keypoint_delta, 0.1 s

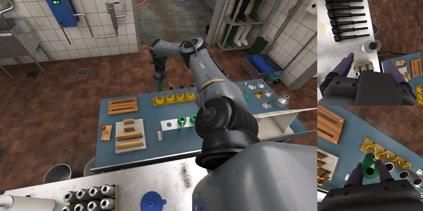R 9 716 725, 0 100 -1, 65 1 76, 43. L -503 509 -10, -38 91 19, 20 -12 97, 94. Base. Head -83 54. Camera 934, 0 80 59, 100 0 0

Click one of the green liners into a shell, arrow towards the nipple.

R500535499503500507495499497 L500500500 B500500500
